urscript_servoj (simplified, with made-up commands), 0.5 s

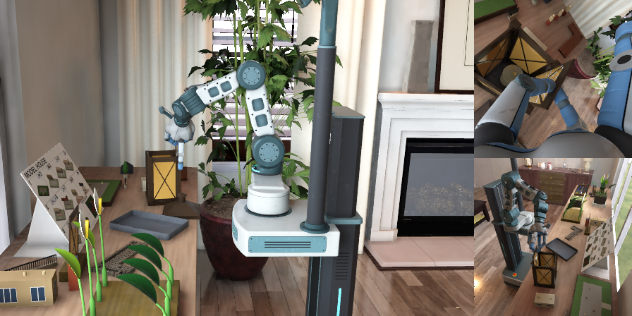R joints 94 -92 7 119 54 27 129, 377 -428 245, 14 -73 -67, -98 -19 0, 0, tips 0 -7 156, 113 0 147, 0 9 157, -113 0 147. Torso joints 573. Base. Camera 269 1534 673, -6 -97 -24, -100 6 3
servoj([1.6471, -1.6041, 0.1211, 2.0712, 0.9355, 0.4640, 2.2592])
rq_move(255)
set_thumb([0.000, -0.007, 0.156])
set_index([0.113, 0.000, 0.147])
set_middle([0.000, 0.009, 0.157])
set_ring([-0.113, 0.000, 0.147])
set_torso([0.573])
set_base([0.000, 0.000, 0.0000])

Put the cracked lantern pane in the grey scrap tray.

servoj([1.5470, -1.5297, -0.0024, 1.8954, 1.1147, 0.6307, 1.9650])
set_thumb([0.000, 0.021, 0.134])
set_index([0.100, 0.000, 0.155])
set_middle([0.000, -0.032, 0.120])
set_ring([-0.101, 0.000, 0.154])
set_base([0.000, 0.000, -0.0004])
